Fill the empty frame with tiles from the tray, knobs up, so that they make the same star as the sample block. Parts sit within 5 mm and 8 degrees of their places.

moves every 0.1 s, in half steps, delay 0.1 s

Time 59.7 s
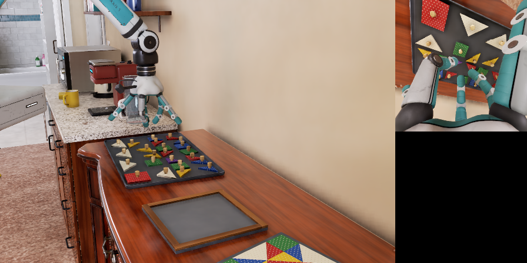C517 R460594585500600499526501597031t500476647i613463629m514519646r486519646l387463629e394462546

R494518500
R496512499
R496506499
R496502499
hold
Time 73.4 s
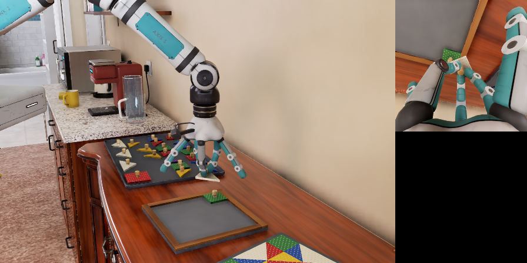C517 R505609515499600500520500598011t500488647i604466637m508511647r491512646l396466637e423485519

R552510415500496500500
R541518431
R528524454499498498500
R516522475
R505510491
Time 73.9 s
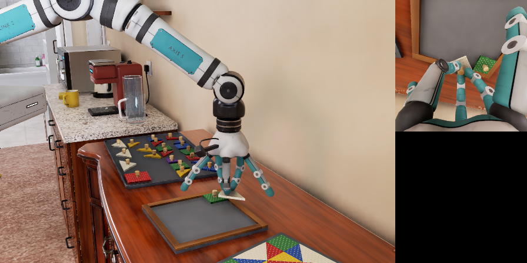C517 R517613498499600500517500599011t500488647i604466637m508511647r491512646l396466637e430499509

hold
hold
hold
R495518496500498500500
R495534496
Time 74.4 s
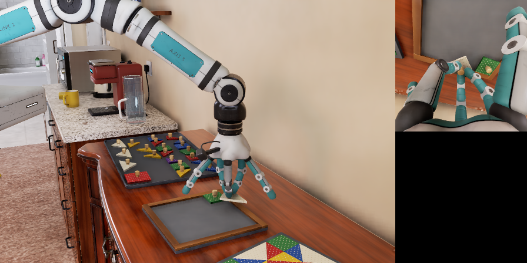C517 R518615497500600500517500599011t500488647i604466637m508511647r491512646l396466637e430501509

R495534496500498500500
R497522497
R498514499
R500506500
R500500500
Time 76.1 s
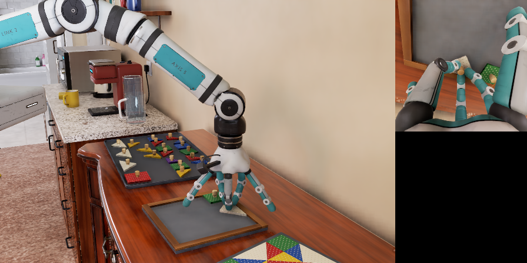C517 R518623497500600500515500599015t500486647i604466637m509512647r490513647l396466637e432506509

R496474499i507498495l493498494
R495456503i507498495r497503500l493498494
R492448514i504499496r499501500
R481456536500504500500i502499498l497499497
R471474564500506500500i502499498
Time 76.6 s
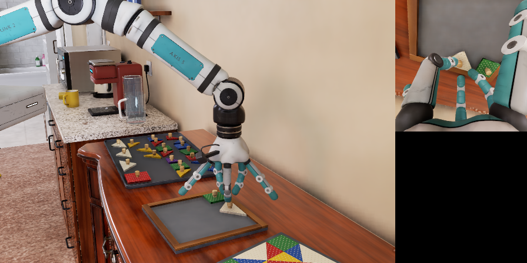C517 R518617498500600500515500599031t500477647i611464631m513518647r486519646l390464631e430500510

R462492587500508500500
R454498605502510501500
R449498616502510501500i501500499
R448498620500510500500
R448498620500512500500
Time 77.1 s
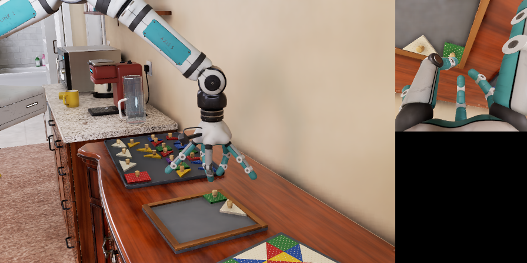C517 R507613523500600500523500597031t500477647i613463629m514519647r486519646l387464629e425489522

R449498618502512501500
R447498618502510501500
R449496618502510501500
R450500614500510500500
R455510604500510500500
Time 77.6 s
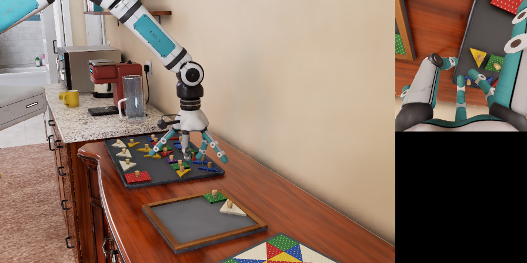C517 R493613556500600500534500594031t500477647i613463629m514519647r486519646l387464629e419482538

R463520583502508501500
R474524553
R485520529502502501500
R492510512
hold
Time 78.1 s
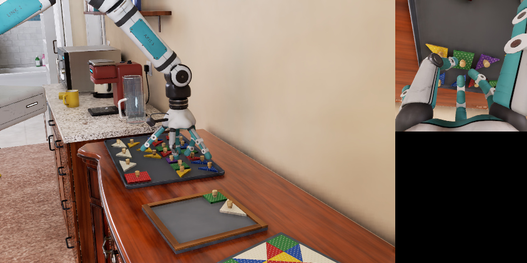C517 R485618576500600500539500592031t500477647i613463629m514519647r486519646l387464629e417484548

hold
hold
R497512497t500504500m498497500r502498500
R497524497t500506500m496495500r503496500
R499526498
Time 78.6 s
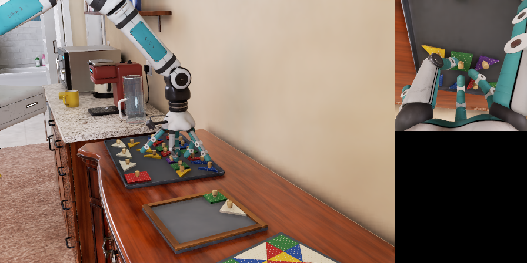C517 R484621576500600500539500592028t500478647i613463629m513518647r486518647l387464629e417485548

R499520498t500506499m496495499r503496500
Rt500506500m496495499r503496500
R498500499t500505500m497495500r503496500
Rt500505500m497496500r503496500
Rt500502500r503496500
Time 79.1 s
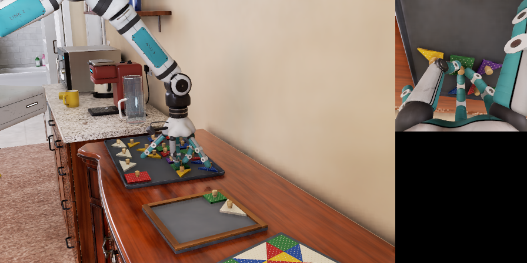C517 R484624576500600500539500592013t500487647i613463629m508511647r491513647l387464629e419488549

Rt500500499m500500499r503496499
Rt500504498i499500501m498496498r502498498l501500501
R497494497i496501503l504501503
R497476497t500505498i495501504r501499499l504501504
R499456496i496501504l505501504
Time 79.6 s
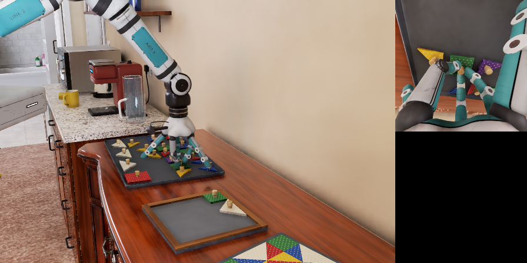C517 R484624576500600500539500592011t500487647i610464631m508510647r492511647l389464631e419488549

R504444487i495502504r501498499l504501504
R509444469l505502504
R520454439
R530466413i498501501l501500501
R541482389500498500500l501500501
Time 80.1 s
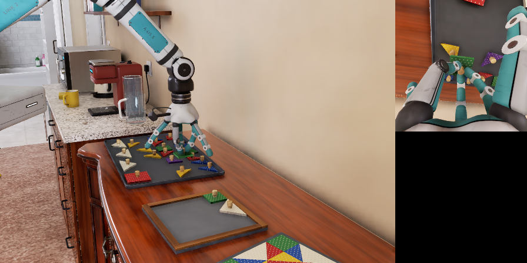C517 R488611567500600500539500592011t500487647i604466636m508510647r492511647l396466636e416480544

R546492378
R546498372l499500499
R548498372498498499500
R546498372
R547498374l501500500
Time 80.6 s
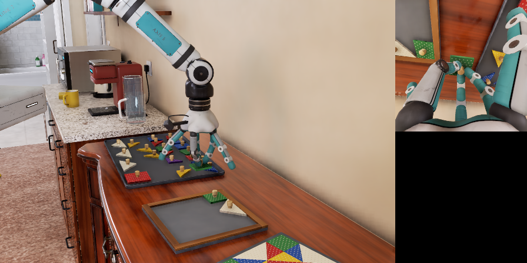C517 R502610534500600500538500593011t500487647i603467636m508510647r492511647l394466635e421483528

R548498372
R548498372500498500500l502501502
R546498372
R545500376
R541508387499498498500l500500499
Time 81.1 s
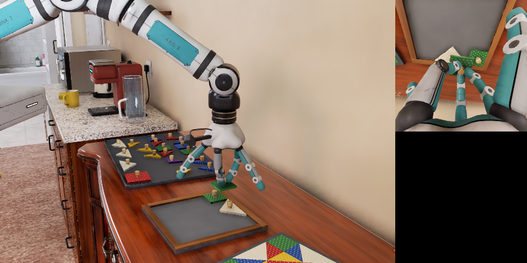C517 R516610499499600500537500593011t500487647i603467636m508510647r492511647l395466636e428494511

R535516402l498499498
R523522430l499499499
R512522460l501500500
R505514483
hold
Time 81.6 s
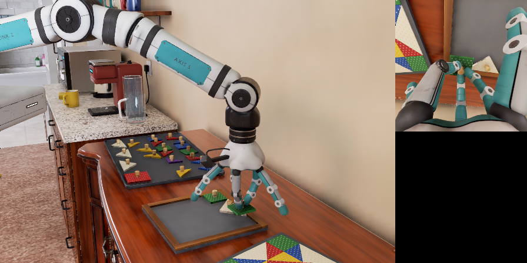C517 R524615479500600500536500593011t500487647i603467636m508510647r492511647l396466636e432511501

hold
hold
hold
R496516499
R496532499
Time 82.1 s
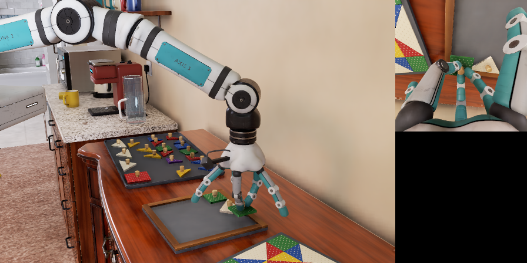C517 R524615479500600500536500593011t500487647i603467636m508510647r492511647l397466636e432512501

R496534499
R498524499
R500512500
R502502499
R502500499
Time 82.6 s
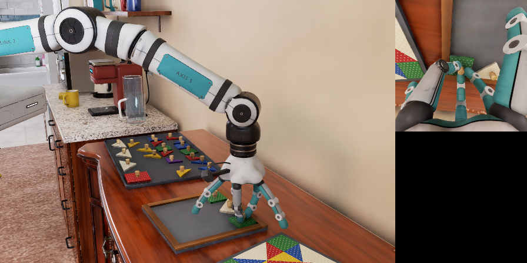C517 R525622479500600500536500593011t500487647i603467636m508510647r492511647l397466636e434517500

R502502499
hold
hold
R498498499
hold
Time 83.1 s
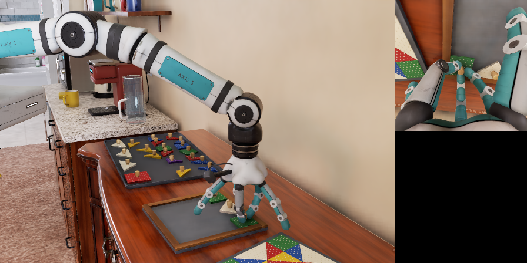C517 R525623479500600500536500593011t500487647i603467636m508510647r492511647l397466636e434519500

hold
hold
R496498499t500502499m499498499r501499499
R496500499t500499500m500499500r500499500
Rm500501500r500501500
Rt500499500m501501500r499501500
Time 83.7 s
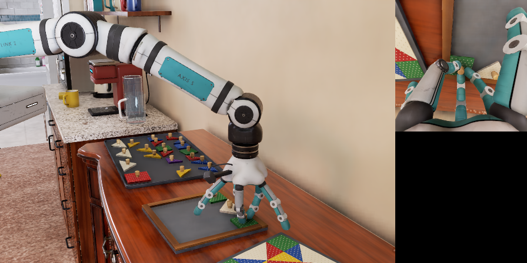C517 R525623479500600500536500593012t500486647i603467636m508511648r491512647l397466636e434519500

Rt500499500r499501500
Rt500499500m501501500r499502500
Rt500495500m503504500r497504500l499500500
R496492499t500492499i505498497m505507499r495506499l495498497
R496474499t500492499i506498495m505507499r495506500l494498495
R495456503i507498495r497504500l493498495
R488448513500502500500i504499496l495499496
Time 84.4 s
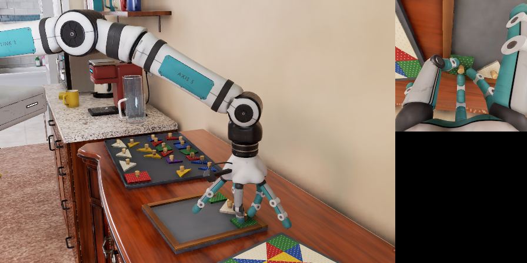C517 R525621479500600500536500593026t500479647i608465633m512517647r487517646l393465634e434517500

R476456531500504500500l496499497
R459474555500504500500
R444490575500506500500i502499498
R433496593500508500500
R426498603502510501500
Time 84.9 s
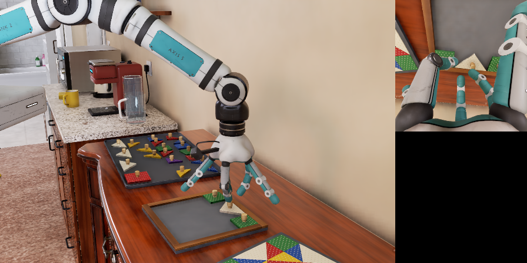C517 R517613491501600499539500592032t500476646i609465633m514519647r486519647l387463629e429499506

R423498607501510502500i504499496
R423498607499508502500
R423498605500508500500
R423498605502510501500
R423498605502510501500
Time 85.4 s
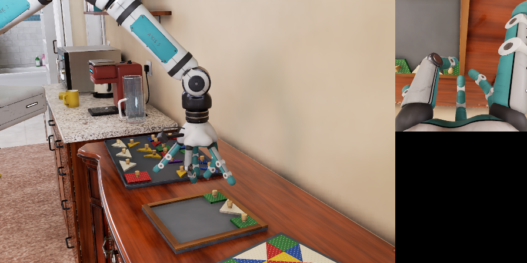C517 R497613520501600499547501588032t500476646i609465633m514519647r486519647l387463629e421482520

R423498605502508501500
R423498605501508502500
R425498605501508502500
R425498605500508500500
R423498605500510500500
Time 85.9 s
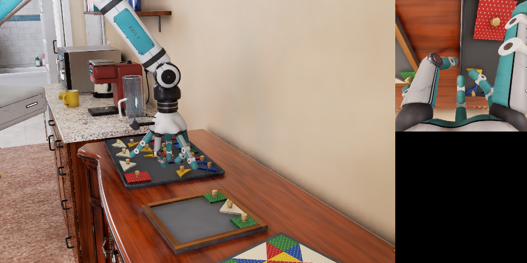C517 R478613546500600499554500584032t500476646i609465633m514519647r486519647l387463629e411472534

R423498607502510501500
R423498607502508501500
R423498605502508501500
R425498605502508501500
R425498605502510501500
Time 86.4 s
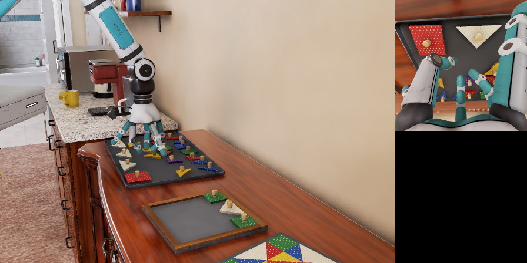C517 R455613578500600499562500579032t500476646i609465633m514519647r486519647l387463629e401468549

R426500601502510501500
R434508591502508501500
R444518575502506501500
R462524551
R477522529501502502500
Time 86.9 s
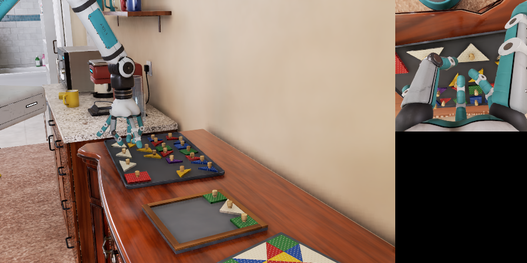C517 R437615604501600499568500573032t500476646i609465633m514519647r486519647l387463629e393470563

R491512510
R498502501
hold
hold
R499512498t500502500i504498496m498498500r502498500
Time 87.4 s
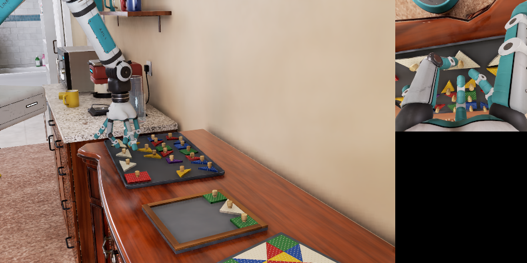C517 R434618608499600500569501573032t500476646i609465633m514519647r486519647l387463629e393472566

R499526498t500505500m497496500r503496500
R499526498m497496500r503496500
R499520498t500505500m497496500r503496500
Rt500505500m497495500r503496500
Rt500505500m497495500r503496500
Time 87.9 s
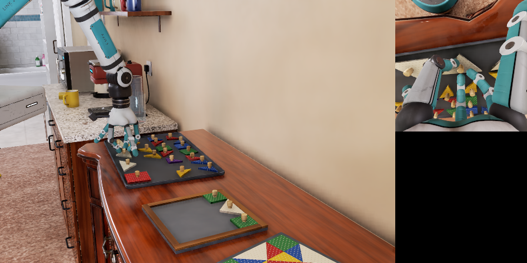C517 R434624608499600500569501573022t500481646i611464631m511516647r489516647l387463629e396475568

Rt500505500m497495500r503495500
Rt500505500m496495500r504495500
Rt500505500m496495499r504495499
Rt500502499m498498498r502498498
R498496499t500503497i500501500m498498497r502498497l502501502
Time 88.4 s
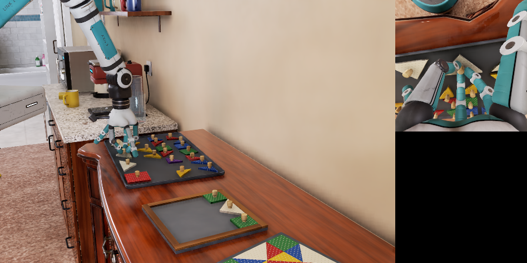C517 R434624608500600500569500573010t500487648i611464631m508510648r492511648l387463629e396476568

R499480498i499501501l503501503
R499458496t500503498i498501502l504501503
R505446485501494498500m498498499l503501503
R513444470500486500500
R528452446500474500500l503501503
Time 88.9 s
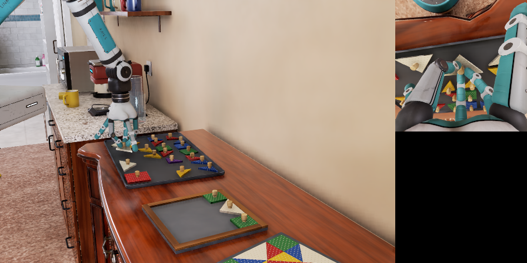C517 R435617607500600500567500574011t500487646i608465634m508510647r492511647l391465633e393471565

R542466421500462500500l502500501
R555482399500454500500
R560494386498448499500
R562498383498444499500i499500500r501498499l503501502
R562498383500442500500
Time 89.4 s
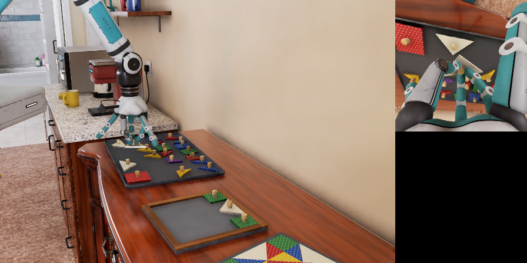C517 R447609585500600500536500593011t500487647i608465634m508511647r492511647l394465634e396465551

R562498381500442500500
R562500381499444498500i497501502
R562500383499444498500
R562498383498444499500
R564498381498444499500
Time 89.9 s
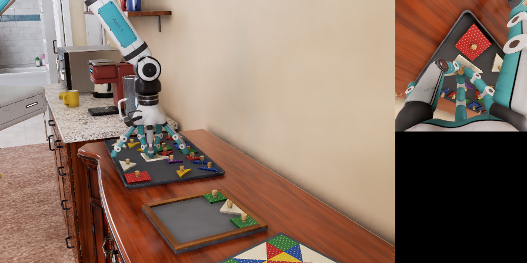C517 R465609553500600501483499599011t500487647i605466635m508511647r491511647l397466637e405466536

R564500381499442498500
R562498381499442498500
R561500385498444499500
R556508395498450499500
R547516410501456498500
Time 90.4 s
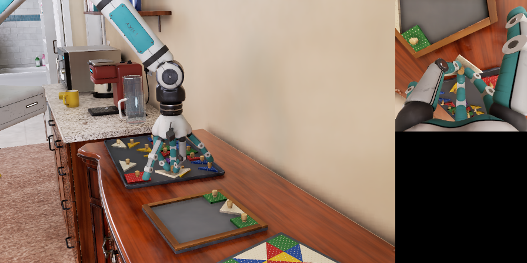C517 R484610521500600500435500576011t500487647i604466636m508511647r491511647l397466637e413473520

R531522436501470498500
R518522461499482498500
R507514483498490499500
hold
hold
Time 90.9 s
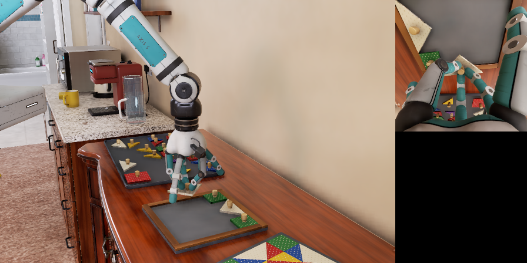C517 R492615506500600500418500558011t500487647i604466636m508511647r491511647l397466637e420481513

hold
R499516498
R499532498
R497534497
R496524499
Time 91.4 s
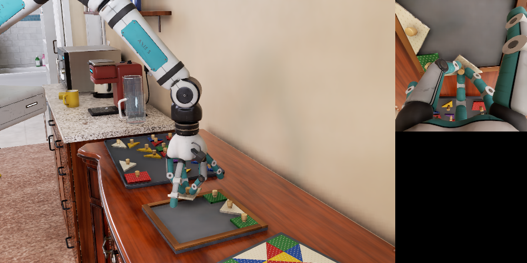C517 R492619506500600500418500557011t500487647i604466636m508511647r491511647l397466637e421483513

R496514501501500498500
R497504503
R498500501
R498500501m499497498
hold
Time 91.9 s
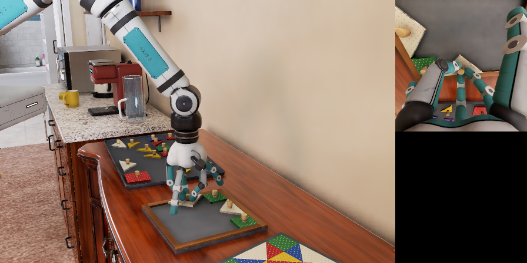C517 R492623507500600500418500557011t500487647i604466636m508511647r491511647l397466637e423485513

hold
hold
R499500498t500502499m499499499r501499499
Rt500499500m500500501r501500500
R497500497m500501500r500501500
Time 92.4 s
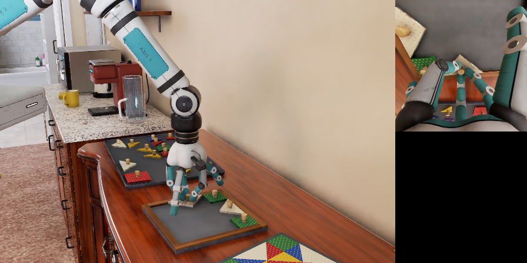C517 R492623507500600500418500557011t500487647i604466636m508510647r491511647l397466637e423485513

Rt500499500m501501500r499501500
Rt500499500
Rt500499500m501501500r499501500
Rt500495500i501500500m503504500r497504500l499500500
R498492499t500492500i504498497m505507500r495507500l495499496
R498476499t500492500i506498495r496506500l493498495
